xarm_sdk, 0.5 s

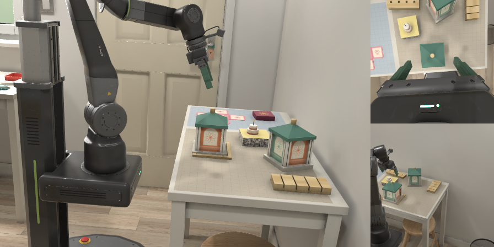R 398 84 252, 37 -1 -93, -1 -100 0, 110. Base. Camera 377 -1236 517, -4 95 -30, 100 6 6
arm.set_servo_cartesian([397.9, 84.1, 252.4, 179.9, -21.9, -0.6])
arm.set_gripper_position(850)
base.move(0.0, 0.0, 0.0)

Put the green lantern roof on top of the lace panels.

finish()
